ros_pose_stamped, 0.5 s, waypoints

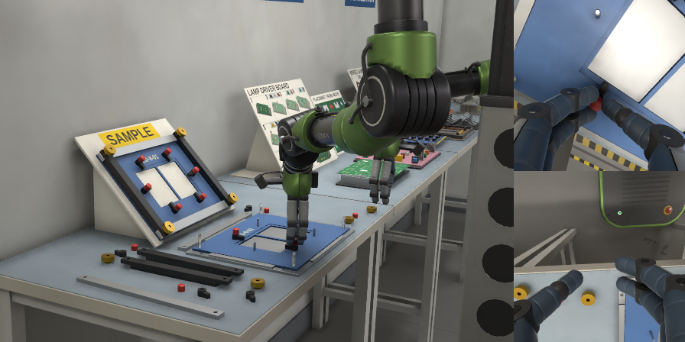R 184 -252 82, 0 0 -100, -4 100 0, 32, tips 0 -25 145, 12 24 146, -12 24 146. L 293 -9 35, 0 0 -100, 50 -87 0, 3, tips 0 11 145, 12 -9 146, -12 -9 147. Base. Camera -227 1228 468, 43 -88 -22, -89 -45 3
right_pose: {position: {x: 0.1839, y: -0.2518, z: 0.0817}, orientation: {x: -0.020, y: 1.000, z: 0.002, w: 0.002}}
right_gripper: {position: 0.0321}
right_thumb: {thumb_x: 0.0000, thumb_y: -0.0252, thumb_z: 0.1451}
right_index: {index_x: 0.0115, index_y: 0.0240, index_z: 0.1464}
right_middle: {middle_x: -0.0115, middle_y: 0.0240, middle_z: 0.1464}
left_pose: {position: {x: 0.2934, y: -0.0092, z: 0.0348}, orientation: {x: 0.967, y: 0.256, z: -0.002, w: 0.000}}
left_gripper: {position: 0.0027}
left_thumb: {thumb_x: 0.0000, thumb_y: 0.0105, thumb_z: 0.1454}
left_index: {index_x: 0.0115, index_y: -0.0092, index_z: 0.1463}
left_middle: {middle_x: -0.0115, middle_y: -0.0093, middle_z: 0.1469}
base: {forward: 0.0000, left: 0.0000, turn_left: 0.000}

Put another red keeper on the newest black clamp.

right_pose: {position: {x: 0.1841, y: -0.2517, z: 0.0817}, orientation: {x: -0.020, y: 1.000, z: 0.002, w: 0.002}}
right_gripper: {position: 0.0324}
right_thumb: {thumb_x: 0.0000, thumb_y: -0.0249, thumb_z: 0.1455}
right_index: {index_x: 0.0115, index_y: 0.0244, index_z: 0.1466}
right_middle: {middle_x: -0.0115, middle_y: 0.0239, middle_z: 0.1465}
left_pose: {position: {x: 0.2936, y: -0.0088, z: 0.0380}, orientation: {x: 0.967, y: 0.256, z: -0.002, w: 0.000}}
left_gripper: {position: 0.0075}
left_thumb: {thumb_x: 0.0000, thumb_y: 0.0134, thumb_z: 0.1456}
left_index: {index_x: 0.0115, index_y: -0.0123, index_z: 0.1467}
left_middle: {middle_x: -0.0115, middle_y: -0.0122, middle_z: 0.1470}
